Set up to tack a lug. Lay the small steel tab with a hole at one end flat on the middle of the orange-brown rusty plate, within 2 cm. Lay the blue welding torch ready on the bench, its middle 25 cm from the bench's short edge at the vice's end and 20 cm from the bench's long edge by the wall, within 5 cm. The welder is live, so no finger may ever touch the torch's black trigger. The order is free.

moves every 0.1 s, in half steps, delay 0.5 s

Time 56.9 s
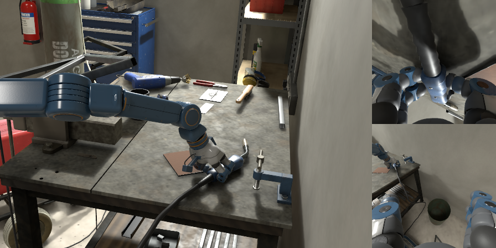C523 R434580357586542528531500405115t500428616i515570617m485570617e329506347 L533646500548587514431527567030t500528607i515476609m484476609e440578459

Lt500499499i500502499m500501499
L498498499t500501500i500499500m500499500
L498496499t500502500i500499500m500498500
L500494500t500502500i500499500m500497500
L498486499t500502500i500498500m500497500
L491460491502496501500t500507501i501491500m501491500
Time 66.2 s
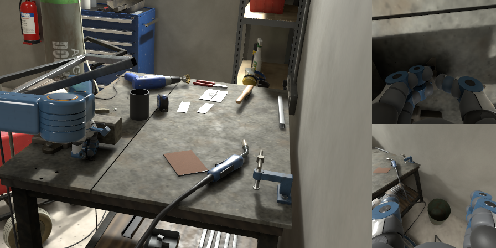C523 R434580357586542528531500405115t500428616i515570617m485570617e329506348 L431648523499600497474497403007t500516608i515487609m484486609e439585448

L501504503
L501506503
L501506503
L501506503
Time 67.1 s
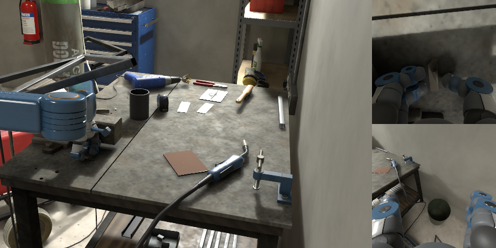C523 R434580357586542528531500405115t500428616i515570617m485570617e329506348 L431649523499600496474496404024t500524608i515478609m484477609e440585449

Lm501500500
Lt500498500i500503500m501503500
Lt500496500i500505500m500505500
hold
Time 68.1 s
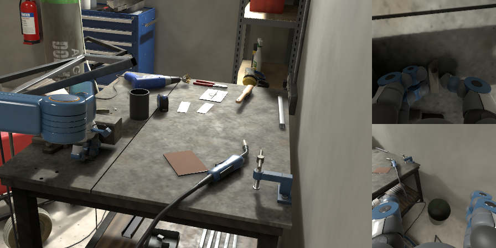C523 R434580357586542528531500405115t500428616i515570617m485570617e329505347 L431649523499600496474496404018t500521607i515481609m485481609e440586449

Lt500495500i500503500
L499506497t500498498m500501498
Lt500497497i500502497m500502497
Li500503497
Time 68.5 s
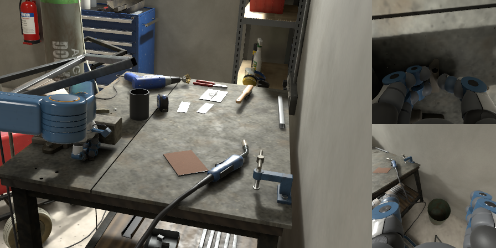C523 R434580357586542528531500405115t500428616i515570617m485570617e329505347 L431649523499600496474496404008t500517607i515486610m485486609e440586449

hold
hold
L498502499i500503498
L498500499
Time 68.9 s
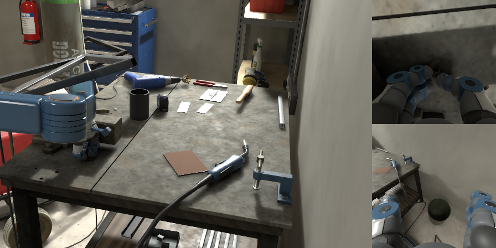C523 R433580357586542528531500405115t500428616i515570617m485570617e329505347 L431649523499600496474496404004t500515609i515488612m485488612e440586449

L498496499
L500494500
L503492499503502504500
L508488498505502507500
L513486493507500513500
L518484492509500516500
L525482491514500519500
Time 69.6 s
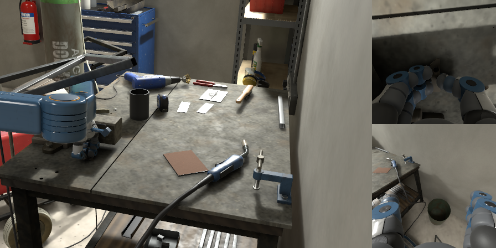C523 R434580357586542528531500405115t500428616i515570617m485570617e329505347 L431649523499600496474496404005t500515608i515488611m485488611e440586449

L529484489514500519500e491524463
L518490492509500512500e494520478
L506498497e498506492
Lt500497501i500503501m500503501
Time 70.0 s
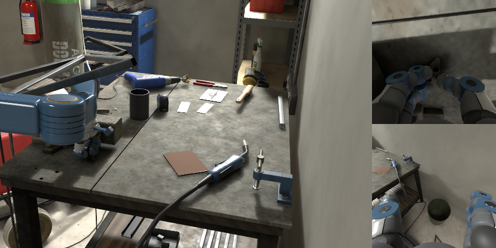C523 R434580357586542528531500405115t500428616i515570617m485570617e329505347 L433647523493600499473497404005t500515608i515488611m485488611e439586446

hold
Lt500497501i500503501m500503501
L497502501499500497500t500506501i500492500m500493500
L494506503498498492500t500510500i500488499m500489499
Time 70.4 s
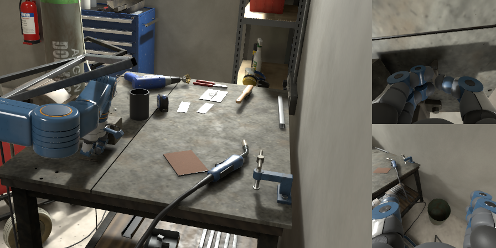C523 R434580357586542528531500405115t500428616i515570617m485570617e329505347 L438644520481598508473503404000t500513606i515491609m485490609e438590439

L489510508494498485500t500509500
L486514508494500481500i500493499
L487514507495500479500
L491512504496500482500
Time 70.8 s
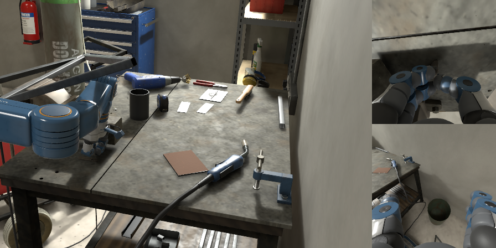C523 R434580357586542528531500405115t500428616i515570617m485570617e329505347 L438644520481598508473503404000t500510607i515493611m485493611e438589439

L494510503496500486500
L496510503e501504510
L497510501e500510500
L498508499e500506500
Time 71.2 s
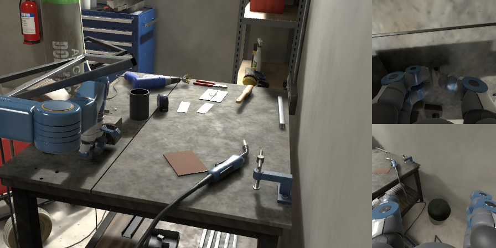C523 R434580357586542528531500405115t500428616i515570617m485570617e329505347 L436646522491599505474503403013t500519608i515483609m485484609e438587442

L498506499e500502500
L500506500e499506497
hold
Lt500502502
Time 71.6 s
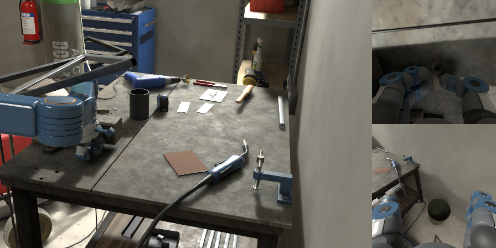C523 R434580357586542528531500405115t500428616i515570617m485570617e329505347 L435648523501600503474503403015t500520608i515482609m485482610e439586444

hold
hold
L500504500497498501500i500501500m500501500
L500504500493496501500t500501501i500501500m500501499
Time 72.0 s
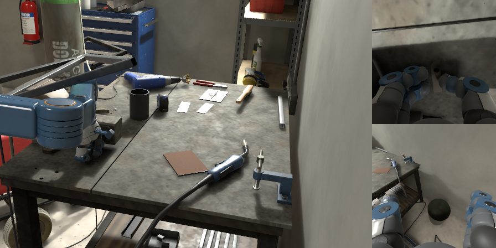C523 R433580357586542528531500405115t500428616i515570617m485570617e329505347 L434649522501600503474503403015t500519607i515482609m485482610e439587444

Lt500499500m500502499
Li500502499m500502499
Lm500502499
Lt500499500
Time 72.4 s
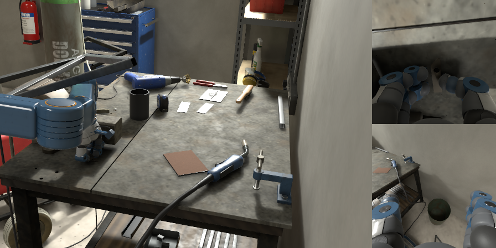C523 R433580357586542528531500405115t500428616i515570617m485570617e330505347 L434649522501600503474503403015t500519607i515482609m485482610e439587444

hold
Lm500501500
hold
Lm500501500
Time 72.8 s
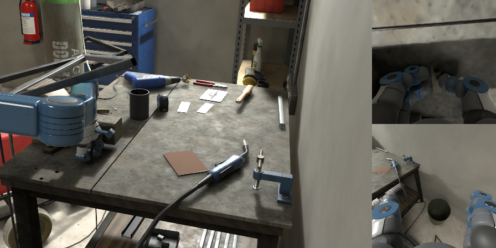C523 R433580357586542528531500405115t500428616i515570617m485570617e330505347 L434650522500600499476499403012t500518606i515483609m485483609e439586446

hold
hold
Li500501500
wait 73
Lt500498499i500501499m500502499
hold
hold
Lt500499500i500501500
hold
L498500499
